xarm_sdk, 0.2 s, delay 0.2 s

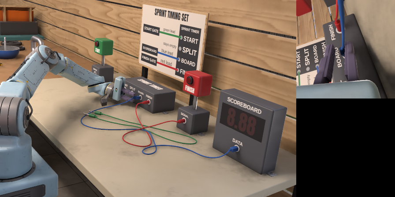R 662 222 42, 44 -89 -14, 0 16 -99, 19. Base. Camera -236 -1077 552, 58 76 -30, 81 -58 8
arm.set_servo_cartesian([661.8, 222.4, 42.0, -98.2, 4.3, -154.4])
arm.set_gripper_position(223)
base.move(0.0, 0.0, 0.0)

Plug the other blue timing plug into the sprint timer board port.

arm.set_servo_cartesian([661.9, 222.5, 43.0, -98.3, 4.3, -154.9])
arm.set_gripper_position(0)
